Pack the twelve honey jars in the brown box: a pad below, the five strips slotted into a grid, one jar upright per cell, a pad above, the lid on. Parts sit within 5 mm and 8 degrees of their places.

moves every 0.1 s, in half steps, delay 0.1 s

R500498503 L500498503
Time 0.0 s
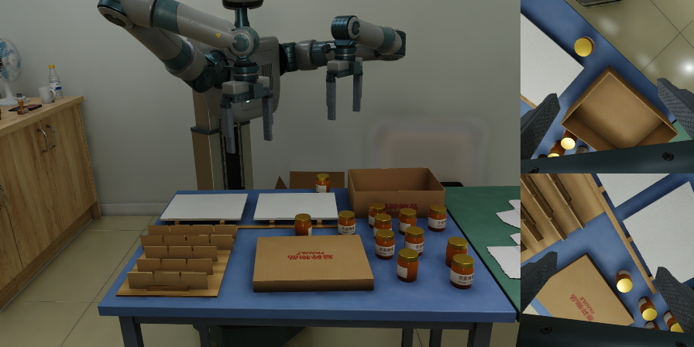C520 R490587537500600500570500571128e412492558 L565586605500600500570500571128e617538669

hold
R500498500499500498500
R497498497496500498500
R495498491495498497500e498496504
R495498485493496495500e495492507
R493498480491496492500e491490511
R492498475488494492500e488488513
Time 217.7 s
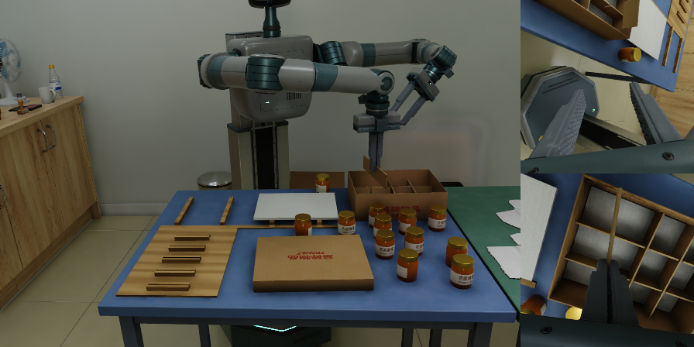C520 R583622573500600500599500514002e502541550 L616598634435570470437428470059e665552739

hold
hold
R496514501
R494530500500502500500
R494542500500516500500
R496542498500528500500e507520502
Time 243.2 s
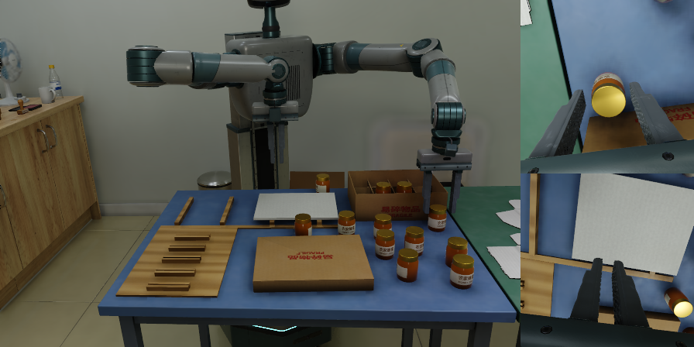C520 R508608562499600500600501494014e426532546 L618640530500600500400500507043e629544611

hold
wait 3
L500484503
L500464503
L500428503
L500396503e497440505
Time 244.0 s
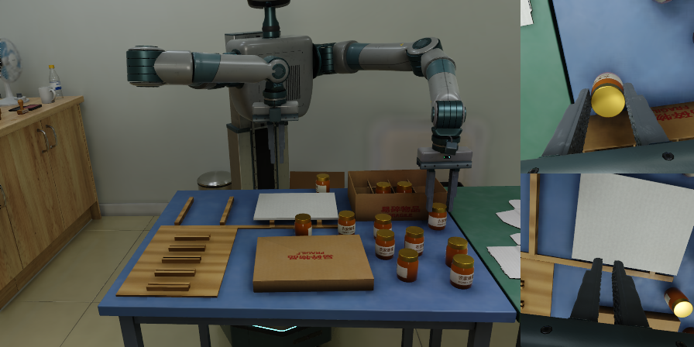C520 R508608562499600500600501494014e426532546 L618636530500600500400500507043e629541611

L497370508500498500500
L490364516500494500500
L473382542500484500500
L453410569500474500500
L434448596500466500500
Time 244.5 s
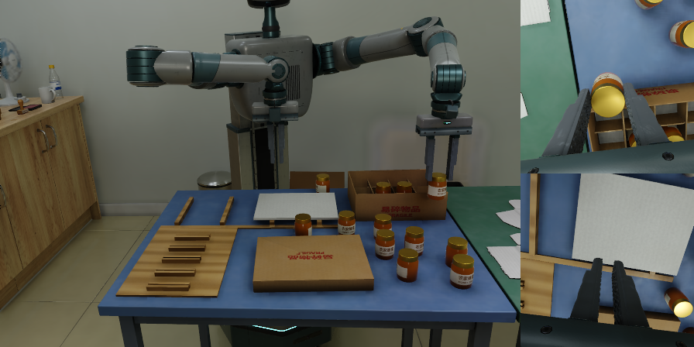C520 R508608562499600500600501494014e426532546 L615613535500600500400500501043e632524617

L425476609501460502500
L418498617501456502500
L417508621503454500500e516452537
L417510621503454500500e506450532
L417512621501454502500e498450525
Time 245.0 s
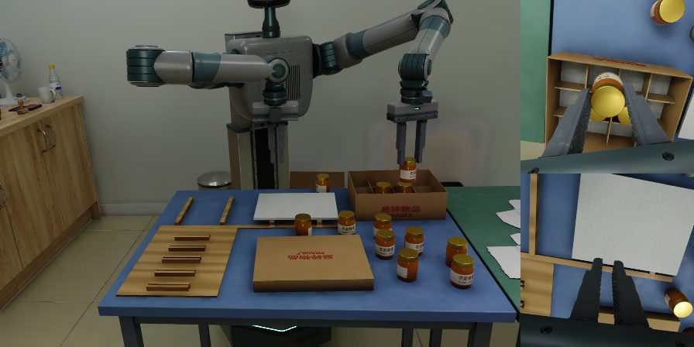C520 R508608562499600500600501494014e426532546 L599611556501600500404501472043e637512627

L415510620501454502500
L417512621501452502500
L417510618501454502500e493474511
L422510612501458502500e500490506
L436508591501466502500
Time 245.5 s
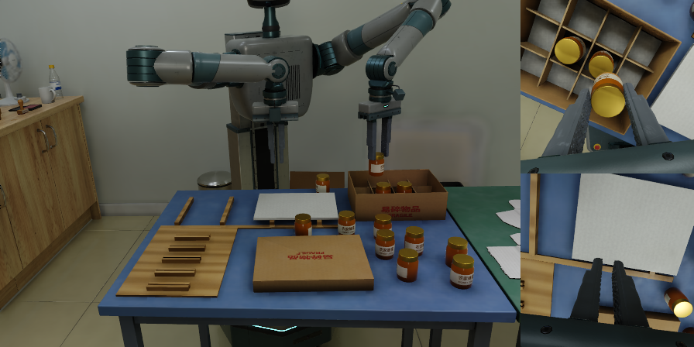C520 R508608562499600500600501494014e426532546 L583614579501600500417500444043e636504631

L455506567501474502500
L474502541
L487500522
hold
hold
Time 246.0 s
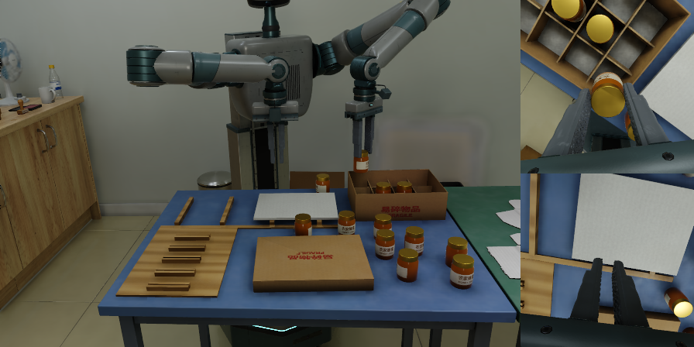C520 R508608562499600500600501494014e426532546 L577614588500600500424500435043e635503631

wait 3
L500508503
L500522503
L500550503
L500574500e507564468
L500592500e514588464
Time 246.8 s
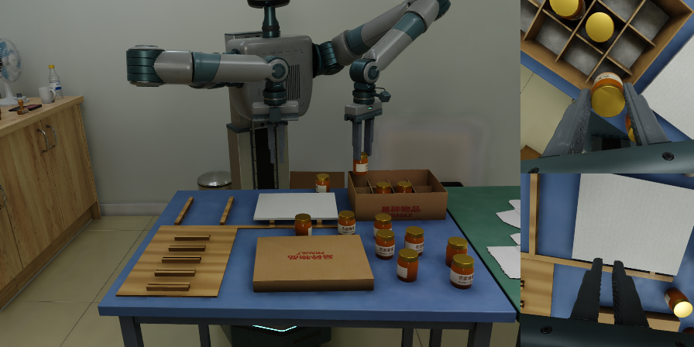C520 R508608562499600500600501494014e426532546 L577619588500600500424500435043e635507628

L500596500
L500580503
L498558504
L498530504
hold
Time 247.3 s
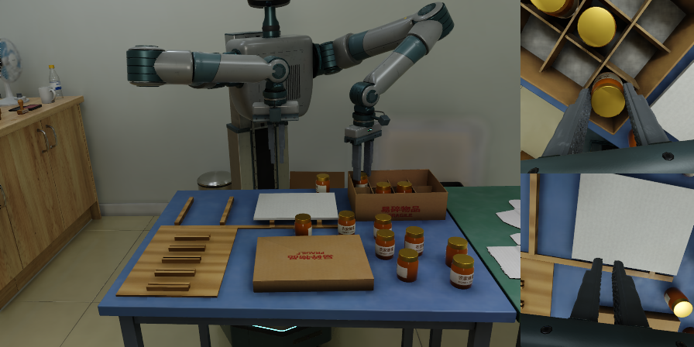C520 R508608562499600500600501494014e426532546 L577635588500600500424500435043e637520623

hold
hold
L501498502
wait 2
L500498503500500500510
L500498503500500500504
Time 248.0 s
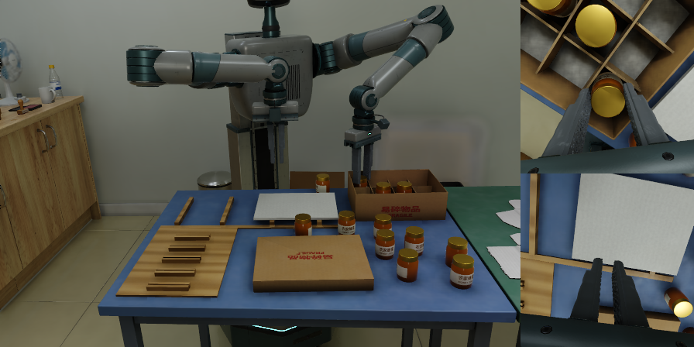C520 R508608562499600500600501494014e426532546 L577637588500600500424500435047e637520623

hold
hold
hold
L500484503
L501466502
L500432497
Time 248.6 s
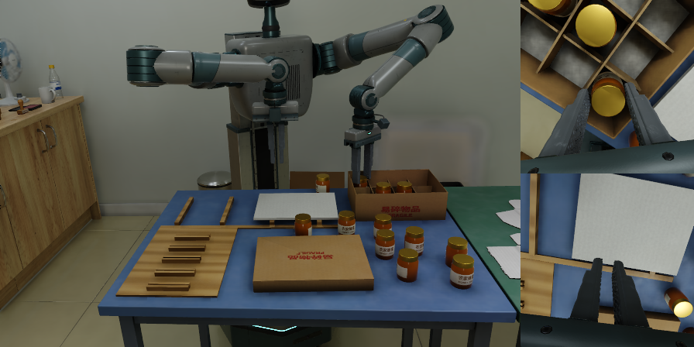C520 R508608562499600500600501494014e426532546 L577635588500600500424500435047e637519623

L501410489500504500503
L501412455500516500500
L501434418500528500500
L499468385500540500500e465512462
L499494369500544500503
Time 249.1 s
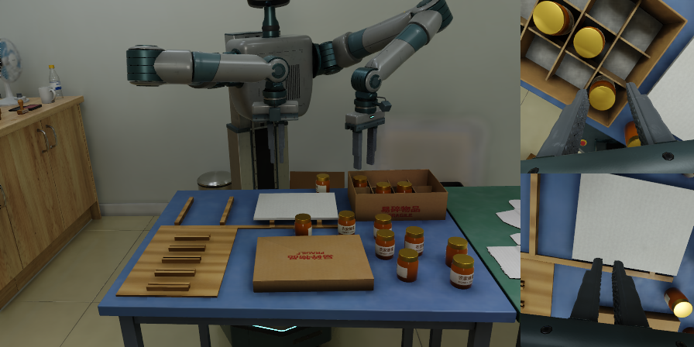C520 R508608562499600500600501494014e426532546 L577621577500600500417500444050e635514624

L499508364500548500500
L501514362498548501500
L501516362497548500500
L502518364497548500504
L502518361497548500500
